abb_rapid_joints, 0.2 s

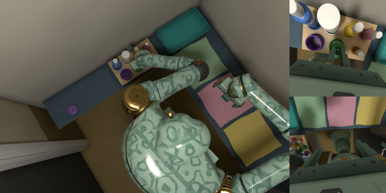R joints 119 12 -100 106 -95 95 -119, 348 5 412, 0 0 -100, 0 -100 0, 110. L joints 81 -19 129 127 121 65 117, 229 440 107, 4 23 -97, 98 -18 -1, 15. Torso joints 447. Base. Camera -31 123 1472, 11 11 -99, 73 -68 1
T_ROB_R: MoveAbsJ [119.4,12.3,-100.2,106.4,-94.6,95.0,-119.2], vmax, fine, tool0;
T_ROB_R: g_MoveTo 110.0;
T_ROB_L: MoveAbsJ [80.6,-19.3,128.8,126.7,120.5,64.9,117.0], vmax, fine, tool0;
T_ROB_L: g_MoveTo 15.5;
Set_torso [447.1];
Set_base [0.0,0.0,0.0];

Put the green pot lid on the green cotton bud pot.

T_ROB_R: MoveAbsJ [119.3,12.3,-100.2,106.4,-94.6,95.0,-119.2], vmax, fine, tool0;
T_ROB_L: MoveAbsJ [80.1,-19.2,128.9,126.0,120.9,64.6,117.3], vmax, fine, tool0;
T_ROB_L: g_MoveTo 0.0;
